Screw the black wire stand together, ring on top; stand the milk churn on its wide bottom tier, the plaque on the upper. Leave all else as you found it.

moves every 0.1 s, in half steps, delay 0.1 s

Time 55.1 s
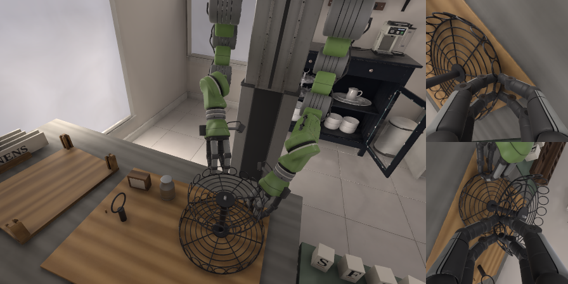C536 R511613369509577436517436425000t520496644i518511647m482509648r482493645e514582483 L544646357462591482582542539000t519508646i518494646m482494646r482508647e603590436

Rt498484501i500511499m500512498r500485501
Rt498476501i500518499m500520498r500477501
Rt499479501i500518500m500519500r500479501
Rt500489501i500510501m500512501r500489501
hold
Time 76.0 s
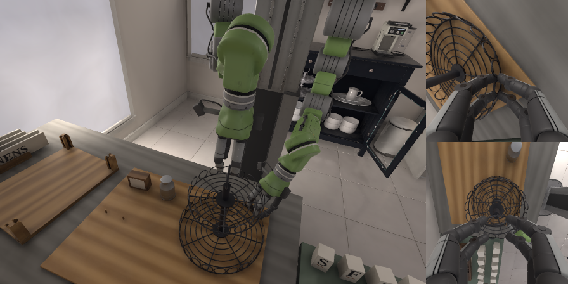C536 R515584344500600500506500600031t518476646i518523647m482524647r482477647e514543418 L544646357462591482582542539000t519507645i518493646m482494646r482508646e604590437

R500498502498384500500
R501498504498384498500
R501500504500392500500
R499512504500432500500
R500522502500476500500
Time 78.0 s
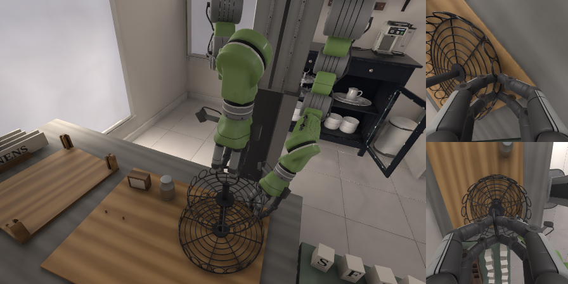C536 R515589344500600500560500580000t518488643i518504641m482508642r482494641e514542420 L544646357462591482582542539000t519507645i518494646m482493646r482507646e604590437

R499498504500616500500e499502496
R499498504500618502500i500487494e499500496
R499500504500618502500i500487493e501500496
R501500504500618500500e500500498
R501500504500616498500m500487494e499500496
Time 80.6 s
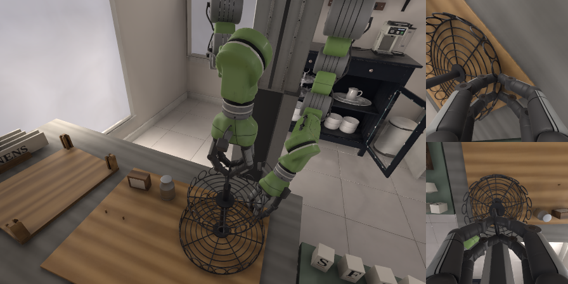C536 R515588344500600500406500535000t518489644i518503641m482508644r482496641e514541420 L544646357462591482582542539000t518508645i518494646m482494646r482508646e604590437

R500468498498490502500t500499500i500501500m500501500r500499500 Li501524485m501524485r501480491
R500472498497450503500t500498500 Li501524485m501524485r501480491
R500488502498408500500t500492501i500510503m500509501r500491502 Li501524485m501524485r501480491
R501496504500388500500t500489502i500516505m500513502r500485504e500524490 Li501524485m501524485r501480490e500498500
R499498504500384500500i500516505m500512502r500485504 Li501524485m501524485r501480490
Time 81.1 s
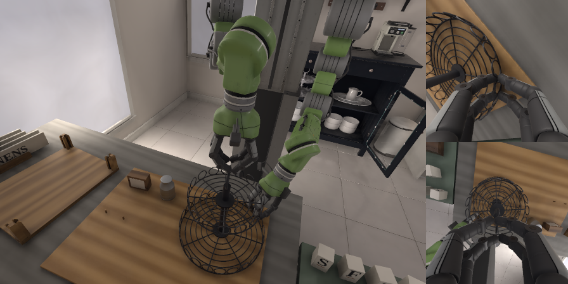C536 R515584343500600499401500490007t518485645i518507642m482512645r482492642e514541419 L544646357462591482582542539000t518508645i518494646m482494646r482508646e604589437

R498500502500382500500i500512503m500508501r500488503 Li501524485m501524485r501480491
R498500502500384500500e499502496 Li501524485m501524485r501480491e500502500
R501500504500384502500i500504500m500502500 Li501524485m501524485r501480491
R501498504500384502500t500499500i500502500e501500496 Li501524484m501524485r501479490
R501498504500382502500m500501500r500499500e499498494 Li501524484m501524485r501479490
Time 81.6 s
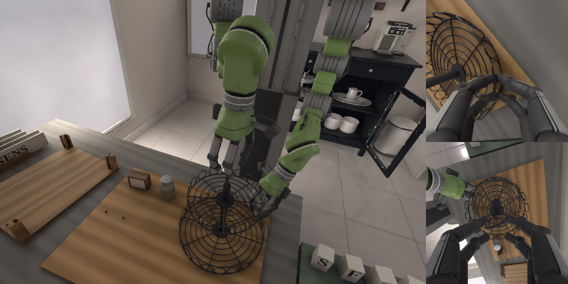C536 R515584343499600499462499408029t518477646i518522646m482523646r482478646e515544418 L544646357462591482582542539000t518508645i518494646m482494646r482508646e604589437

R500498502500382500500e499496496 Li501524484m501524485r501480490
R498500502500384500500e499498496 Li501524485m501524485r501480491
R498498502500384500500e499498496 Li501524485m501524485r501480490
R499498504500382502500e500496498 Li501524485m501524485r501480490e500502500
R499498504500382502500 Li501524485m501524485r501480490
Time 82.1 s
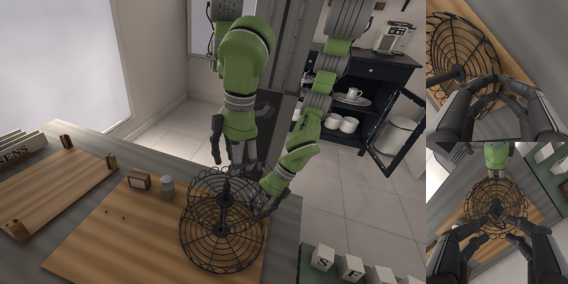C536 R515584343500600499564500423030t518477646i518523646m482523646r482477646e514543418 L544646357462591482582542539000t518508645i518494646m482494646r482508646e604589437

R501498504500384500500e499500496 Li501524485m501524485r501480491e500502500
R500498502500384500500e499498496 Li501524485m501524485r501480491
R498498502500382502500e499498496 Li501524485m501524485r501480491
R499498504500382502500e499500496 Li501524485m501524485r501480491
R501498504500382500500e499498496 Li501524485m501524485r501480490
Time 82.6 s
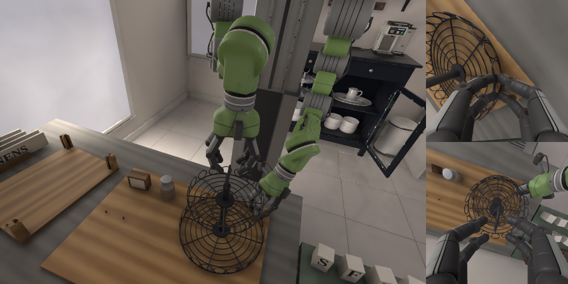C536 R515584343499600499598501521030t518477646i518523646m482523646r482477646e514543418 L544646357462591482582542539000t518508645i518494646m482494646r482508646e604590437

R501500504500384500500e499500496 Li501524485m501524485r501480490
R499498504500384500500e499502496 Li501524485m501524485r501480491
R499498504500384502500e499502496 Li501524485m501524485r501480491
R500498502500382500500e499500496 Li501524485m501524485r501480491
R500498502500382500500e499500496 Li501524485m501524485r501480491
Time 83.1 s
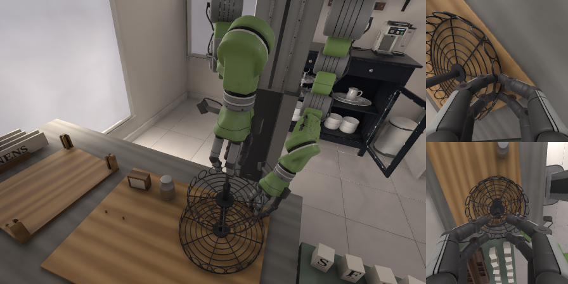C536 R515584343499600500528500596030t518477646i518523646m482523646r482477646e514543418 L544646357462591482582542539000t518508645i518494646m482494646r482508646e604590437

R501498504500384500500e500500498 Li501524485m501524485r501480491
R499498504498384500500 Li501524485m501524485r501480490
R499500504498382500500 Li501524485m501524485r501480490
R498502502500390502500
R500512502500432500500
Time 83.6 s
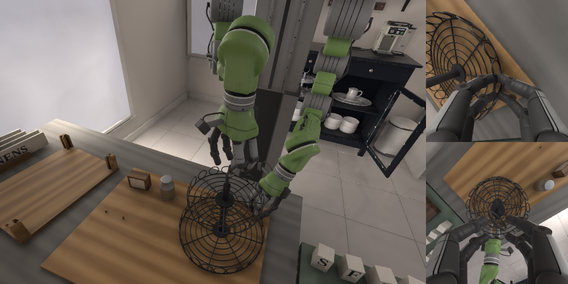C536 R515584343500600499429500570030t518477646i518523646m482523646r482477646e514547417 L544646357462591482582542539000t518508645i518494646m482494646r482508646e604590437

R500522502500476500500
R499522504500496500500
R499516504
hold
hold
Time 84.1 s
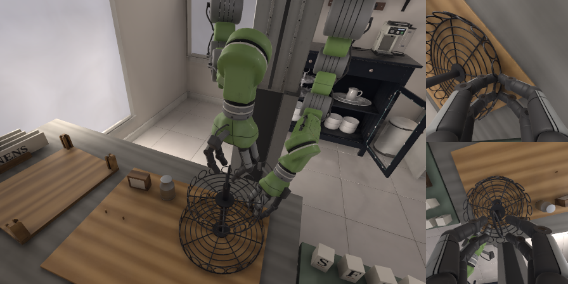C536 R515589343500600500416500554030t518477646i518523646m482523646r482477646e514551417 L544646357462591482582542539000t518508645i518494646m482494646r482508646e604590437

hold
R500498502500550500500t500505500i500496500m500495500r500505500
R501498504500598500500t500510500i500490500m500489500r500510500
R501496504500616500500t500511500i500489500m500489500r500511500
R501498504500616500500t500502498i500496498m500493497r500504498
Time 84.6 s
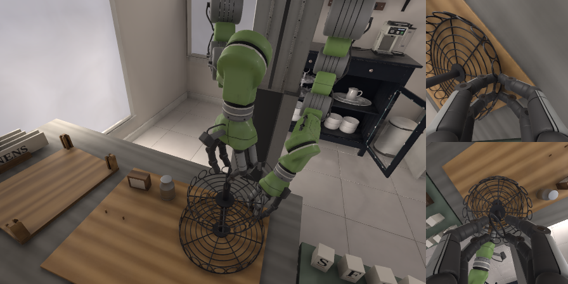C536 R515589343499600500448500586020t518482647i518517646m482520647r482483646e514547418 L544646357462591482582542539000t518508645i518494646m482494646r482508646e604590437

R500498502500618500500t500505496i500490495m500486493r500510495
R500498502500618500500t500511493i500483490m500479488r500517490
R500496502498618500500m500481491e498486500
R498498502498616500500t500512496i500487494m500484494r500514494
R500498502500616500500i500489496m500486495e500496500
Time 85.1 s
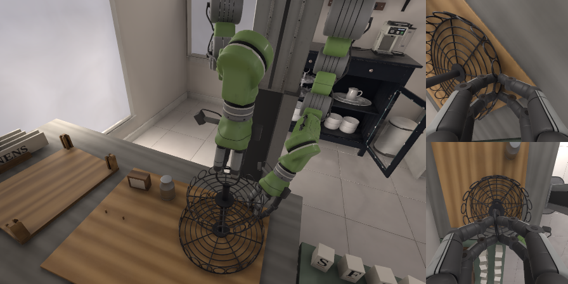C536 R515589343500600500552500586000t518489643i518505641m482509642r482494641e514542419 L544646357462591482582542539000t518508645i518494646m482494646r482508646e604590437

R498498502500618500500e499504496 Le500496500
R498498502500618500500i500487494m500485494
R499500504500618500500i500486493e500496500
R501500504500618500500e500504498
R501500504500616500500m500486493e499508496 Le500502500
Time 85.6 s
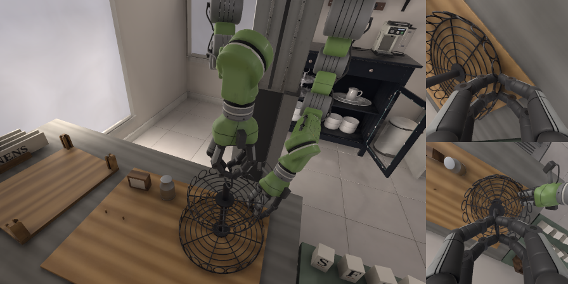C536 R515589343500600500600500495000t518490644i518505642m482509644r482495642e514542419 L544646357462591482582542539000t518508645i518494646m482494646r482508646e604590437

R500500502500616500500e500500498
R500500502500618500500e499496496
R501500504500618500500e500498498 Lt500488495i501524485m501524485r501480491
R501500504500618498500e500504498
R503500503500616498500e500502500
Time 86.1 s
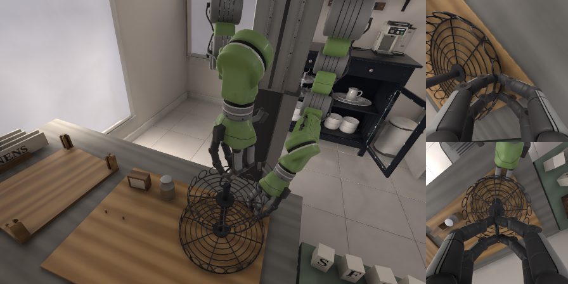C536 R515589343499600500542500409000t518489644i518505642m482509644r482495642e514542419 L544646357462591482582542539000t518508645i518494646m482494646r482508646e604590437

R503500503500616500500m500487494r500513493e500500498
R502500502500618500500e502500498
R502500502500618500500e500500498
R503500503500616498500e500500498
R503500503500618498500i500486492e500500498
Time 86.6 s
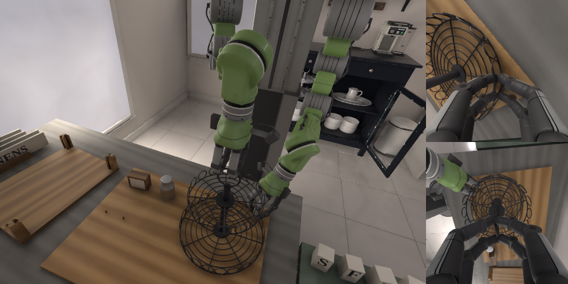C536 R515589343499600500440500420000t518489644i518505642m482509644r482495641e514542419 L544646357462591482582542539000t519508645i518494646m482494646r482509646e604590437

R502500502500618500500e500504500
R502500502500618500500e500500498
R500500502498616500500e500500500
R500500502498610500500
R500500502500570500500
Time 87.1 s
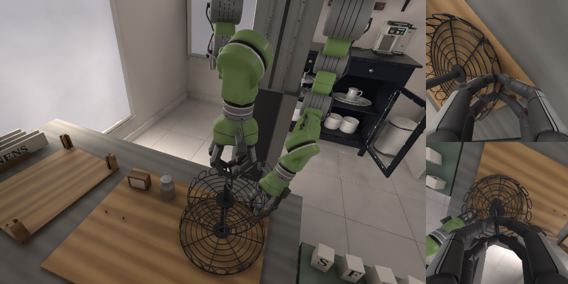C536 R515589344500600500401500515000t518489644i518505642m482509644r482496641e514541420 L544646357462591482582542539000t519508645i518494646m482494646r482509646e604590437

R500500502500526500500t500510496i500486491m500488495r500512494
hold
hold
R498482500498498500500t500507497i500489494m500490496r500509496e500498498
R498466498498490500500t500503499i500497499m500497499r500503499e499492494
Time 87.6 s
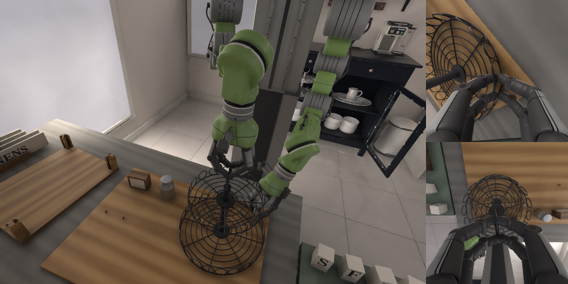C536 R515589344500600501406500535000t518489644i518504640m482509644r482496641e514540419 L544646357462591482582542539000t519508645i518494646m482494646r482509646e604590437

R500470500498450498500t500498500i500502501m500502501r500499500
R500484502500408500500t500493502i500508503m500508502r500494502
R499496504500386502500t500487502i500516504m500513502r500485503
R501498504500382500500i500516505m500513502r500484504
R501500504500384500500t500492501i500513503r500487503
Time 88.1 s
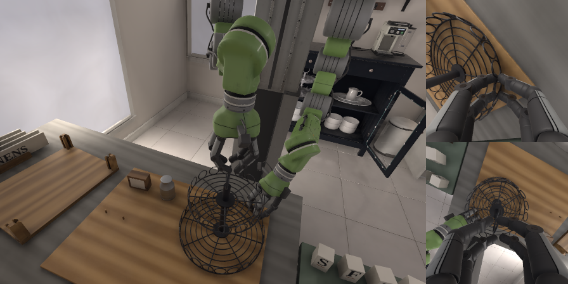C536 R515584343500600500405500469014t518482645i518512643m482516646r482488644e514541418 L544646357462591482582542539000t519508645i518494646m482494646r482508646e604590437

R498500502500384500500i500508502r500492502e500510498
R498500502500384500500
R498500502500384500500m500502500e499502496
R500498502500382500500e500498498
R501498504500382500500m500501500e500498498
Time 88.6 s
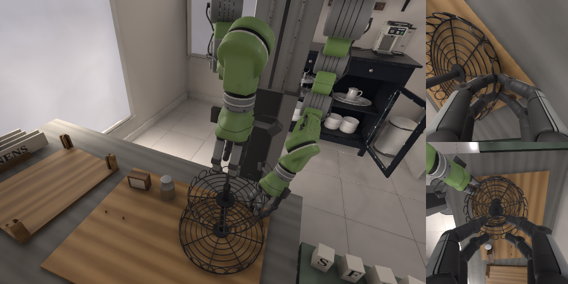C536 R515584343500600500483500402030t518477646i518523646m482523646r482477646e514543418 L544646357462591482582542539000t519508645i518494646m482494646r482508646e604589437

R501500504500384500500e500502498
R499498504500384500500e499502496
R498498502500382500500e499500496
R500498502498382500500e500498498
R501498504498384500500e500498498
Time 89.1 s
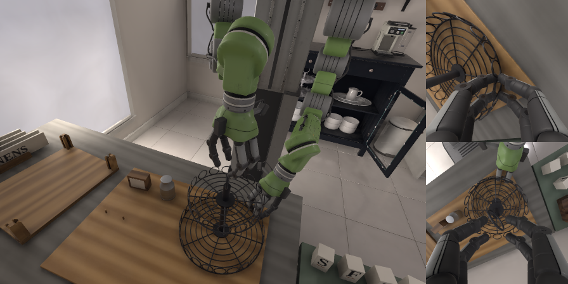C536 R515584343500600500579500439030t518477646i518523646m482523646r482477646e514543418 L544646357462591482582542539000t519508645i518494646m482494646r482508646e604589437

R499498504500384500500e500498498
R499498504500382502500e499500496 Li501524484m501524485r501479490
R500498502500382502500e499500496 Li501525484m501524485r501480490
R500500502500384500500e499500496 Li501524484m501524485r501480490
R500498502500384500500e498498498 Li501524485m501524485r501480490
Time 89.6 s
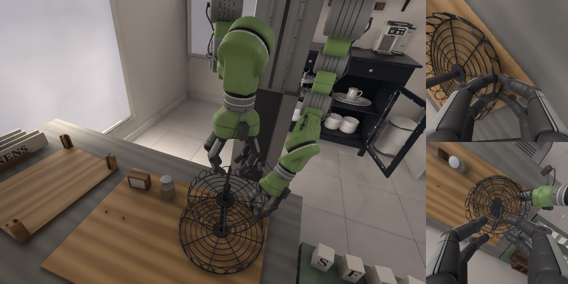C536 R515584343500600500591500541030t518477646i518523646m482523646r482477646e514543417 L544646357462591482582542539000t519508645i518494646m482494646r482508646e604589437

R499498504498382500500e500500500 Li501524485m501524485r501480490
R499498504498382500500e500500500 Li501524485m501524485r501480490
R499498504500384500500e499502496 Li501524485m501524486r501480491
R501498504500384500500e499502496 Li501524485m501524485r501480491
R500498502498382500500 Li501524485m501524485r501480491
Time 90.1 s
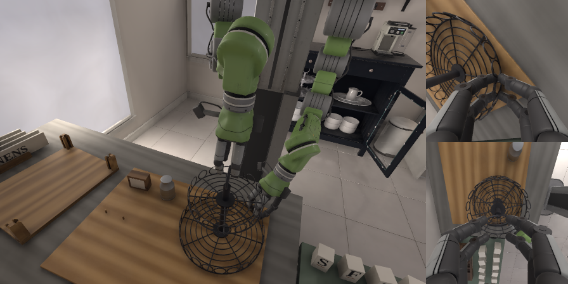C536 R515584343500600500507500600030t518477646i518523646m482523646r482477646e514543417 L544646357462591482582542539000t519508645i518494646m482494646r482508646e604589437

R500498502498384500500 Li501524485m501524485r501479490
R499498504500384502500 Lt499487494i501524485m501524485r501479490
R499500504500392502500 Li501524485m501524485r501480490
R501512504500432500500 Li501524485m501524485r501480490
R501524504500474498500 Li501524485m501524485r501479490
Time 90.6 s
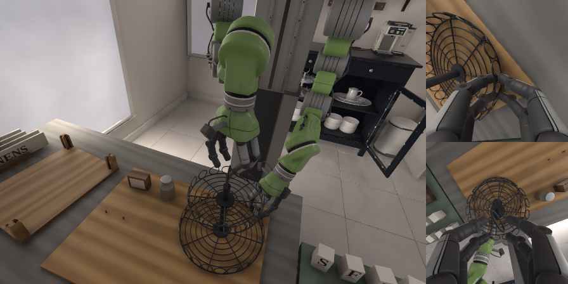C536 R515585343500600500419500558030t518477646i518523646m482523646r482477646e514549416 L544646357462591482582542539000t518508645i518494646m482494646r482508646e604589437

R498524502 Li501524485m501524485r501480490
R498516502 Li501524485m501524485r501480490
Li501524485m501524485r501480490
Li501524485m501524485r501480490
R499498504 Li501524485m501524485r501480490
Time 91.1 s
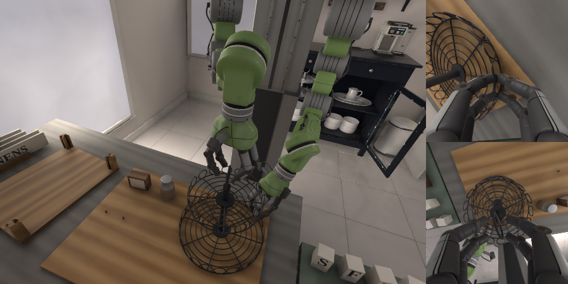C536 R515589343501600500416501554030t518477646i518523646m482523646r482477646e514552416 L544646357462591482582542539000t518508645i518494646m482494646r482508646e604589437

Li501524485m501524485r501480490
R498498502500508500500t500502500i500498500m500498500r500502500 Li501524485m501524485r501480490
R501498504500548502500t500507500i500493500m500492500r500507500 Li501524485m501524485r501480490
R501498504500592502500t500511500i500489500m500488500r500511500 Li501524485m501524485r501480490
R501498504498614500500t500503499i500495498m500494498r500505498 Li501524485m501524485r501480490
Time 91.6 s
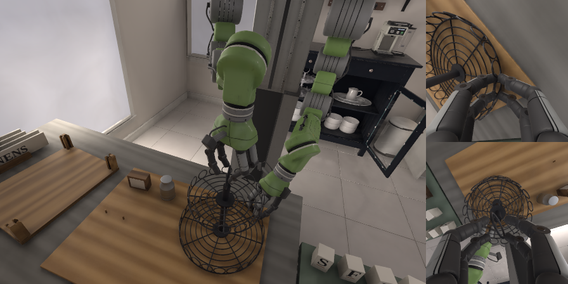C536 R515589343500600500439500579019t518483646i518518646m482520647r482483646e514550417 L544646357462591482582542539000t518508645i518494646m482494646r482508646e604589437

R501498504498616500500t500506497i500489495m500486494r500511495 Li501524485m501524485r501480491
R501498504500616500500t500511494i500482491m500478489r500518491 Li501524485m501524485r501480491
R500498502500616500500t500513494i500482492m500479490r500518492 Li501524485m501524485r501480491
R500498502498618500500t500513495i500485494m500482493r500515494 Li501524485m501524485r501480491
R500498502498618500500e498486502 Li501524485m501524485r501480490
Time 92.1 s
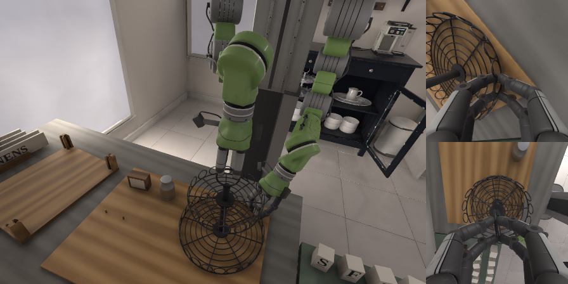C536 R515589343499600500542501591000t518490643i518506641m482510643r482494641e515543419 L544646357462591482582542539000t518508645i518494646m482494646r482508646e604589437

R498498502500616498500e499494496 Li501524485m501524485r501480490
R498498502500616498500i500486493e499500494 Li501524485m501524485r501480490
R498500502500618500500r500513493e499502496 Li501524485m501524485r501480491
R500500502500618500500 Li501524485m501524485r501480491
R500500502500618500500e500492500 Li501524485m501524485r501480490
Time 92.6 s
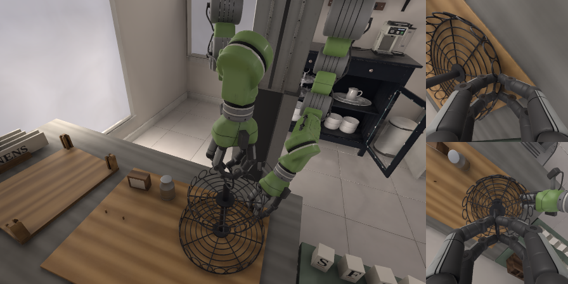C536 R515589343500600500600500506000t518490644i518506642m482510644r482495642e514542419 L544646357462591482582542539000t518508645i518494646m482494646r482508646e604590437

R500498502500618500500e500502500 Li501524485m501524485r501480490
R500498502498616500500e499508496 Li501524485m501524485r501480490e500502500
R500500502498616500500e500502500 Li501524485m501524485r501480491
R501500504500618498500i500486492m500485493r500514492e500498498
R501500504500618498500e500500498
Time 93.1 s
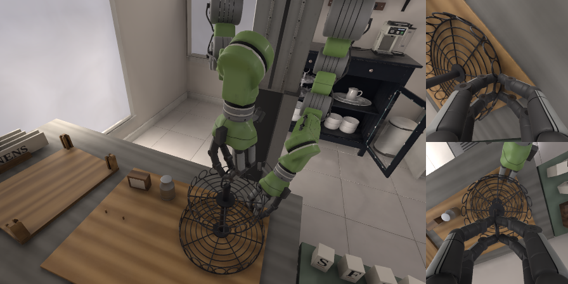C536 R515589343499600500552500415000t518490644i518505642m482509644r482495642e514542419 L544646357462591482582542539000t518508645i518494646m482494646r482508646e604589437

R500500502500616500500e500500498
R500498502500616500500e500500498
R500498502498618500500e500500500
R500500502498618500500t500510496m500486494r500515492e500502500
R500500502498616498500e500502500
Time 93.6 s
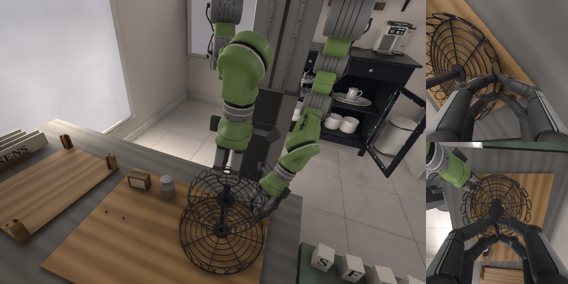C536 R515589343499600500449499414000t518490644i518505642m482510644r482495642e515542419 L544646357462591482582542539000t518508645i518494646m482494646r482508646e604589437

R500500502500616498500e500500500
R500500502500618500500e500500498
R500500502500618500500e500500498
R500500502498618500500e500500500
R500500502498610500500
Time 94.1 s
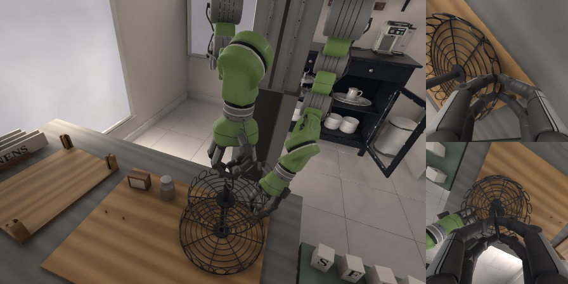C536 R515589343499600500400499504000t518489645i518505642m482510644r482495642e514542419 L544646357462591482582542539000t518508645i518494646m482494646r482508646e604589437

R500500502500570500500
R500500502500526500500i500485492
hold
hold
R498480502t500508497i500488494m500489496r500511494e500498498
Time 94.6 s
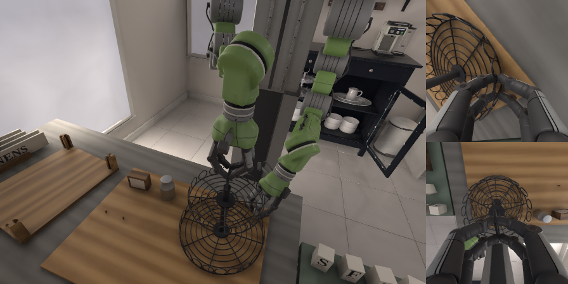C536 R515589343499600500406499535000t518490645i518505642m482510645r482495642e515540419 L544646357462591482582542539000t518507645i518494646m482494646r482508646e604589437

R500462502500490498500t500503499i500496498m500496499r500504498e499490494
R500468502500450498500t500498500i500502500m500502500r500498500e498498492 Le500498500
R501484504500408500500t500493501i500508502m500507501r500492502e498512492 Le500496500
R499496504500388500500t500487502i500516504m500513502r500484504e498522492 Le500496500
R499498504500384500500i500516504m500512502r500484504
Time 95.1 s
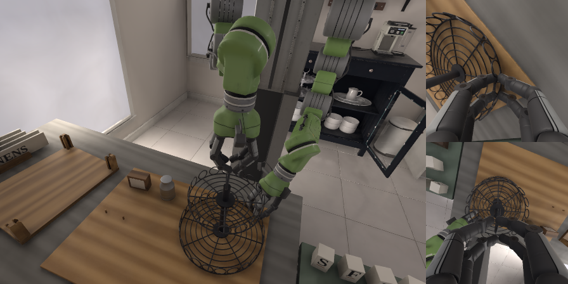C536 R516584343500600500402500479008t518485645i518509643m482513645r482490643e514542418 L544646357462591482582542539000t518508645i518494646m482494646r482508646e604589437

R498500502500384500500t500492502i500513504m500509502r500487504e499510496
R500500502500384500500m500505501r500493502e500500498
R500500502500382500500i500504501
R499500504498382500500t501499500r500498500e499504496
R499498504500384500500m500501500e498496500 Le500506500
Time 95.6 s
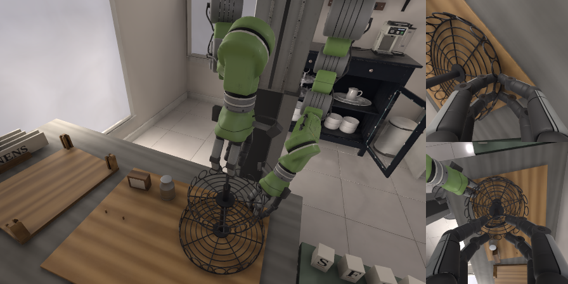C536 R515584343500600500473500404030t518477647i518523646m482523647r482477646e514544418 L544646357462591482582542539000t518508645i518494646m482494646r482508646e604588437

R499498504500384500500e500492500
R501500504500382500500
R500498502500384500500e499502496
R500500502500384500500e499500496
R498498502498384500500e499500496
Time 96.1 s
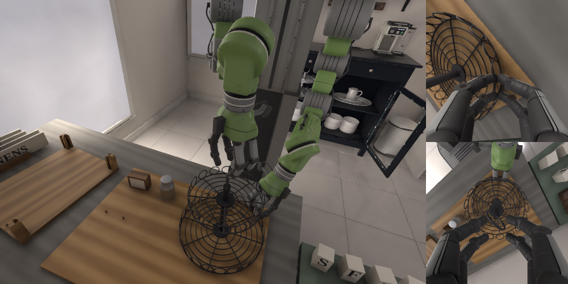C536 R516584343500600500572500430030t519477647i518523646m482523647r482477646e514543418 L544646357462591482582542539000t518508645i518494646m482494646r482508646e604589437

R499498504498382500500e500502498
R499498504500382500500e499498496
R501498504500384502500e499496496
R500498502498384502500e500498498
R501498504500384500500e499500496
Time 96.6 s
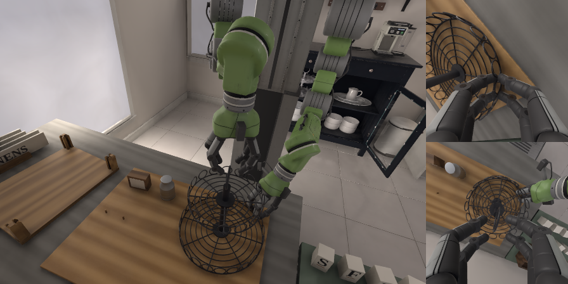C536 R515584343500600499595500531030t519477647i518523646m482523647r482477646e514543418 L544646357462591482582542539000t518508645i518494646m482494646r482508646e604588437

R499498504500382500500e499502496
R498498502498382500500e499500496
R500498502498384500500e500500498
R501498504500384500500e499498496
R501498504500384500500e499500496
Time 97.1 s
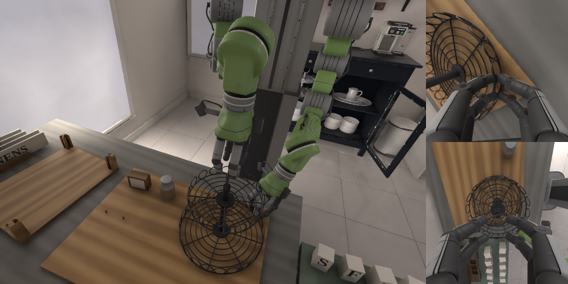C536 R516584343500600500518500598030t519477647i518523646m482523647r482477646e514543418 L544646357462591482582542539000t518508645i518494646m482494646r482508646e604589437

R499498504498382500500
R499500504498382500500
R498500502500382502500
R500500502500392502500
R500510502498432500500
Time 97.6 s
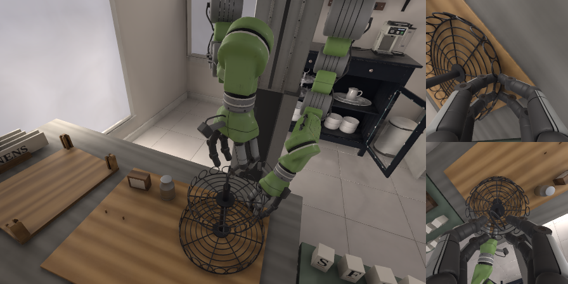C536 R515584343500600500422500563030t519477647i518523646m482523647r482477646e514547416 L544646357462591482582542539000t518508645i518494646m482494646r482508646e604589437

R501522504
R499528504500496500500
R499526504
R498516502
hold
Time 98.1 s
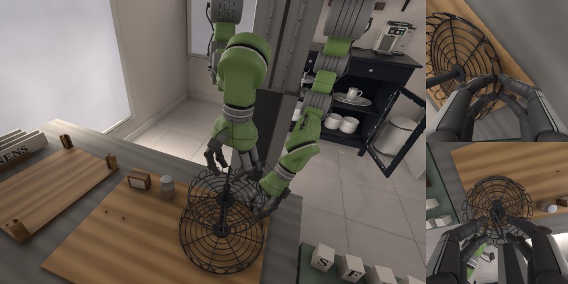C536 R515591343500600500416500554030t519477647i518523646m482523647r482477646e514553417 L544646357462591482582542539000t518508645i518494646m482494646r482508646e604589437

hold
R501498504
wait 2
R501498504500544498500t500506500i500495500m500494500r500505500
R501498506502590498500t500511500i500490500m500489500r500511500
R499498506502608500500t500508500i500492500m500492500r500508500
R501498504500608500500t500502498i500496498m500493497r500504498
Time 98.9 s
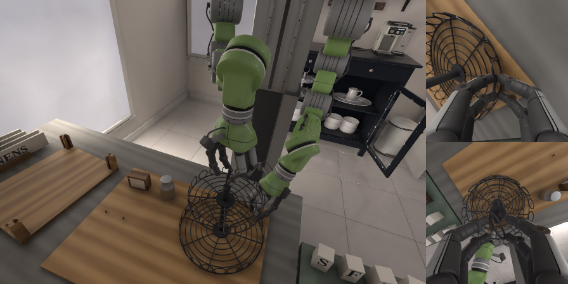C536 R516591344501600500445500584018t519483647i518517646m482519647r482483647e514550418 L544646357462591482582542539000t518508645i518494646m482494646r482508646e604589437

R500498502500606500500t500506495i500489494m500486493r500511494
R500498502500608500500t500513492i500481490m500478488r500519490
R500496502500608500500i500484492m500481491r500516492
R500496502500606500500t500511496i500487495m500484493r500514494
R498496502500606500500t500510497i500490496m500485494e500486498
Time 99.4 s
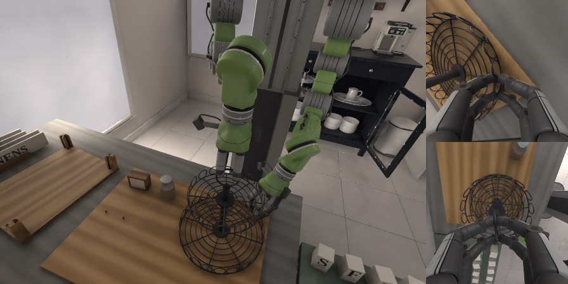C536 R516591343501600500540500591000t519490642i518505641m482509643r482493641e514544419 L544646357462591482582542539000t518508645i518494646m482494646r482508646e604589437

R499496504500608500500
R501496504500608500500i500488495e500494498
R501496504502604500500t500503499i500495498m500492497r500507497e501504494 Le500502500
R500496502502582500500
R498496502500558500500m500492497
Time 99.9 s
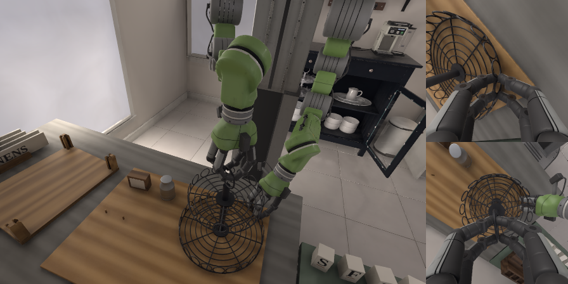C536 R516591344501600500598499519000t519490644i518504642m482510644r482493642e514543419 L544646357462591482582542539000t518508645i518494646m482494646r482508646e604589437

R501498504500546500500t500507497i500495497m500490496r500508496e500496500
R501498504500542500500t500509496i500492496m500488495r500511495e501506496 Le500500500
R501498504500542500500t500510495i500490494m500485493r500513493
R501498504500544500500t500511495i500489494m500484493r500514493
R501498504500544500500i500490494e501502496 Le500498500
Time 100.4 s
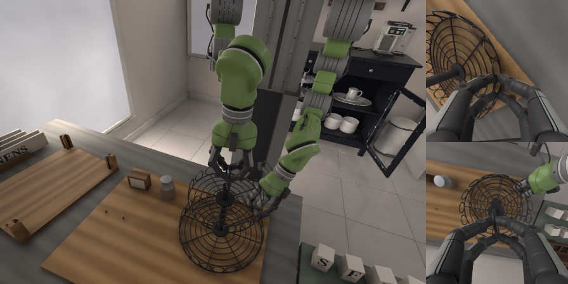C536 R516591343501600500597499477000t518489644i518503641m482510644r482494642e514543420 L544646357462591482582542539000t518508645i518494646m482494646r482508646e604589437

R500498502500544500500
R500498502502544500500
R501498504502540500500r500513493
R501498504500526500500
hold
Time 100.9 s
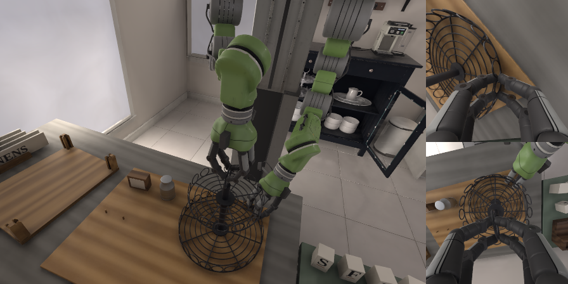C536 R515591344501600500582500443000t518489644i518502641m482510644r482494642e514542420 L544646357462591482582542538000t518508646i518494645m482493646r482507646e604589437

hold
R502498502502518502500
R502498502502536502500
R502500502500542500500
R502500502500540500500t501511495i499491495m499485494
